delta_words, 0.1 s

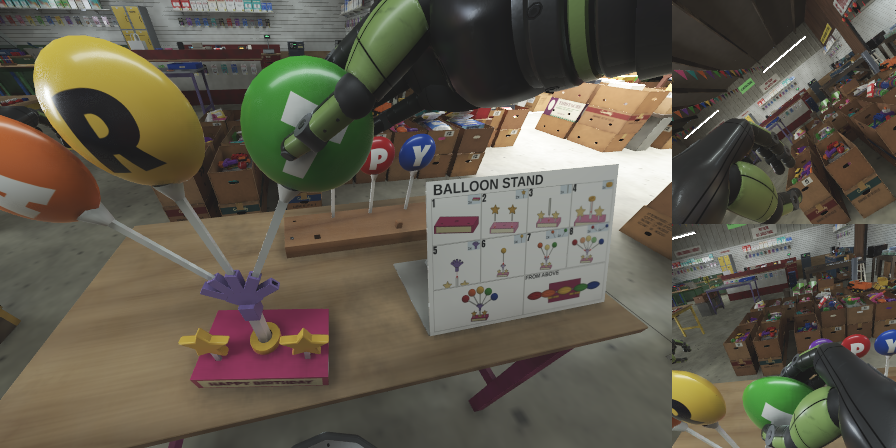R -23 50 188, -76 63 16, 8 -16 98, 40, tips 15 16 125, 21 71 126, 4 71 126, -13 71 122, -28 67 109. L -542 179 456, -9 76 64, 11 65 -76, 22, tips 16 -28 125, 24 -65 126, 6 -66 125, -10 -40 66, -21 -39 60. Base. Camera 462, 0 63 78, 100 0 0

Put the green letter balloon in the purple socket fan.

R left 2 down 4 tipaway 0 close 15t500512498i500495499m500497499r500497499l500500500 L right 0 tipaway 0t500500500i500500500m500500500r500500500l500500500 B500500500
